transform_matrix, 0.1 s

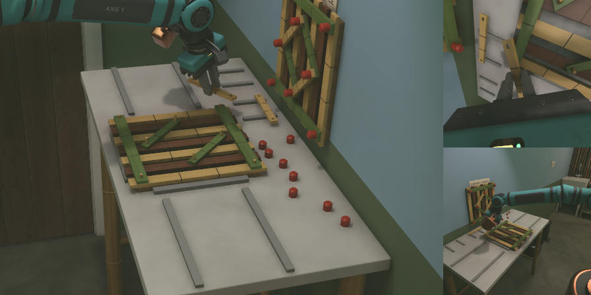R 960 -8 87, 34 7 -94, -92 -21 -34, 18. Camera 55 -1249 853, 52 68 -52, 81 -58 4
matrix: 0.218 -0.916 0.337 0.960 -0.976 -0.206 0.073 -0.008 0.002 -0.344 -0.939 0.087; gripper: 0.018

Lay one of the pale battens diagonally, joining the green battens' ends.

matrix: 0.359 -0.876 0.321 0.908 -0.933 -0.338 0.123 -0.050 0.001 -0.344 -0.939 0.083; gripper: 0.000
